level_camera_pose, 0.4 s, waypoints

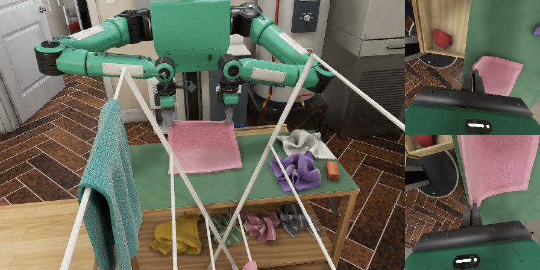R -144 589 1050, -2 100 2, 9 2 -100, 3. L 77 592 1064, 0 100 3, 8 3 -100, 4. Base. Camera 1531, -2 53 85, 100 4 0
R464647513498600502509502400003 L519648516500600503508503400004 B500500500

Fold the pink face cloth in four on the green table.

R465646504499600500509500400000 L520646508499600500508500400000
